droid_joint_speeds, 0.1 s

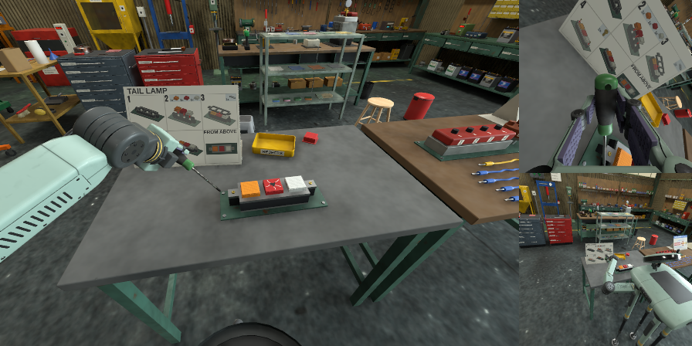R joints -97 103 67 127 94 59 -87, 711 167 186, 76 -3 -65, 45 -69 57, 32. Torso joints 617. Base. Head -7 40. Camera 240 -10 496, 76 -9 -64, -11 -99 0

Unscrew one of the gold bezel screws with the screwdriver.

[-0.17, -0.48, -0.14, 0.29, 0.04, -0.53, 1.07, 0.78, -0.001, 0.000, 0.000, 0.00, 0.00, 0.00]
